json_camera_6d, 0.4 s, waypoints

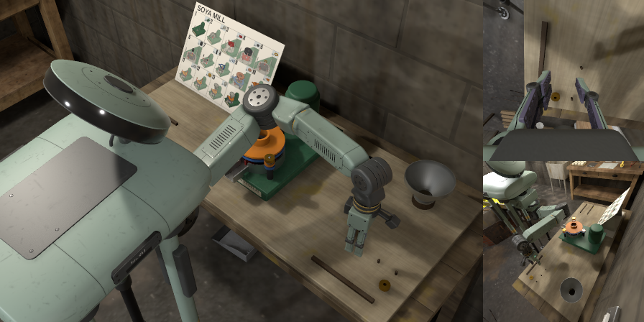R 301 204 1390, 4 69 72, 54 -62 57, 44. Base. Camera 1285, -5 -69 -72
{"arm": {"position": [0.301, 0.204, 1.390], "rotation": [-0.838, -0.368, 0.403, 0.544, -0.618, 0.567], "gripper": 0.044}, "base": [0.000, 0.000, 0.000]}

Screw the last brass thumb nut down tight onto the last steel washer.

{"arm": {"position": [0.370, 0.284, 1.369], "rotation": [-0.966, -0.147, 0.214, 0.254, -0.707, 0.660], "gripper": 0.044}, "base": [0.000, 0.000, 0.000]}
